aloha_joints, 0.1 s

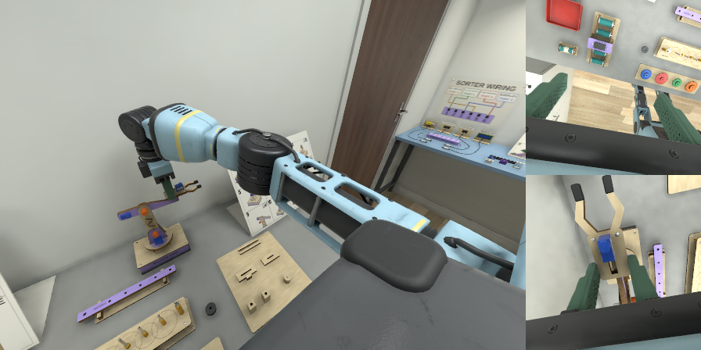R joints 106 2 -84 37 86 -96 -54, 629 -87 217, 1 -1 -100, -100 2 -1, 36. L joints 5 128 25 102 130 -93 24, 373 400 417, 0 0 -100, 0 -100 0, 110. Torso joints 493. Base. Head -37 35. Camera 117 -53 578, 66 -49 -57, -60 -80 0
[0.084, 2.241, 0.428, 1.774, 2.265, -1.625, 0.423, 1.00, 1.849, 0.034, -1.462, 0.639, 1.492, -1.669, -0.951, 0.33, 0.493, 0.000, 0.000, 0.000, -0.641, 0.609]

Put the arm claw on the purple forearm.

[0.085, 2.243, 0.429, 1.775, 2.266, -1.625, 0.425, 1.00, 1.861, 0.091, -1.446, 0.762, 1.499, -1.698, -0.884, 0.01, 0.493, 0.000, 0.000, 0.000, -0.641, 0.609]
